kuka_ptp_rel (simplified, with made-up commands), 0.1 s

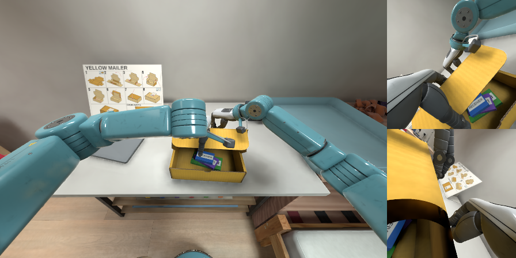R joints 62 33 -53 90 65 -57 -5, 579 -101 1028, 14 15 -98, 66 72 21, 0, tips 15 41 124, 21 51 126, 4 50 125. L joints 83 13 -77 115 40 -98 79, 444 -33 1092, 10 -3 -99, -97 21 -10, 93, tips 16 5 125, 21 -105 124, 4 -103 125. Torso joints 364. Base. Head 0 42. Camera 132 0 1428, 74 0 -67, 0 -100 0

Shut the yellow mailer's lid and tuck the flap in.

R: PTP_REL {A1 -0.06, A2 -0.12, A3 -0.09, A4 0.06, A5 -0.23, A6 0.05, A7 0.19}
L: PTP_REL {A1 0.49, A2 -0.06, A3 0.32, A4 -1.09, A5 -0.10, A6 0.60, A7 -0.86}
L: GRIP(78.6)
L: SET_thumb({thumb_x -0.1, thumb_y 1.8, thumb_z 0.0})
L: SET_index({index_x -0.2, index_y -1.6, index_z -0.6})
L: SET_middle({middle_x 0.4, middle_y -1.2, middle_z -0.2})
